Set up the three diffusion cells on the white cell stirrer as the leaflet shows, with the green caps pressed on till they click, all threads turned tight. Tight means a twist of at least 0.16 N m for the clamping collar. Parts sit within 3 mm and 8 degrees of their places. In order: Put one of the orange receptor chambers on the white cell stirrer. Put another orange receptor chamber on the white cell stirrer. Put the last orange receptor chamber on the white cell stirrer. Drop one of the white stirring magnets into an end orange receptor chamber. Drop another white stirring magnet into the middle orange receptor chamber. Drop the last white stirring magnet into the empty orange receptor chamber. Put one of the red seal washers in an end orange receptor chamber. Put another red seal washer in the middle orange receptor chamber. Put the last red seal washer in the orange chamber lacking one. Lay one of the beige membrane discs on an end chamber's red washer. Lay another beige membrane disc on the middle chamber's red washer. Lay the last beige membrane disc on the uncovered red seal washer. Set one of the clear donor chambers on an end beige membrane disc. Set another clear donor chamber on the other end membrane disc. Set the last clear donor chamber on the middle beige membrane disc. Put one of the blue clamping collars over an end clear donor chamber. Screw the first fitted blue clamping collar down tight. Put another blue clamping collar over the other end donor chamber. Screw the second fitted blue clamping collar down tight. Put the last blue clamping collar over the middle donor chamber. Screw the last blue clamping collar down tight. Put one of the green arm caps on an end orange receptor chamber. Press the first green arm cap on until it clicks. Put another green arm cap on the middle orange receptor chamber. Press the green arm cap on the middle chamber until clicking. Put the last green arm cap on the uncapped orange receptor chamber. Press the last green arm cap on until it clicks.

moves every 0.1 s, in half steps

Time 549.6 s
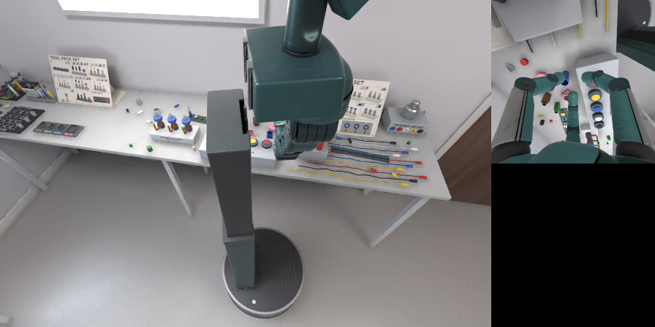C552 R543693461500600500419500442032t500476653i521512653m479512653e529671395

R500500500 B577501512
B576501512
B573501512
B571501512
B568501511
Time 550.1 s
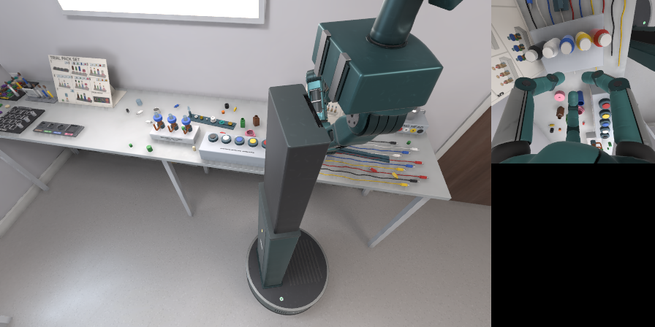C552 R576693467499600500421500438032t500476653i521512653m479512653e565671400

B566501510
B562500510
B559500509
B555500509
B550501510
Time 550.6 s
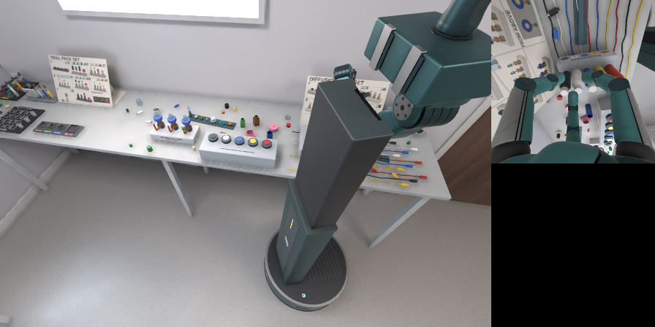C552 R603694473499600500423500436032t500476653i521512653m479512653e595671406

B545500509
B541500506
B536500505
B530500506
B525500505
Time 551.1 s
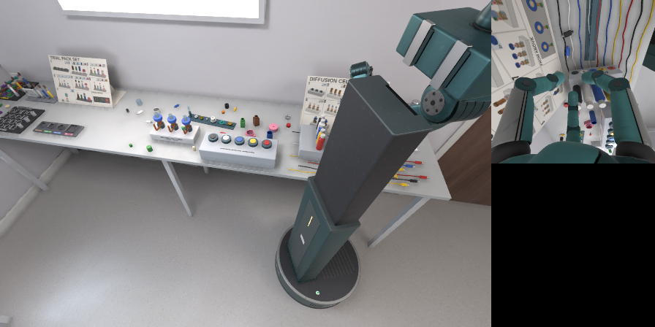C552 R619694477499600500425500434032t500476653i521512653m479512653e614671410

B520500504
B514500503
B508500502
hold
hold
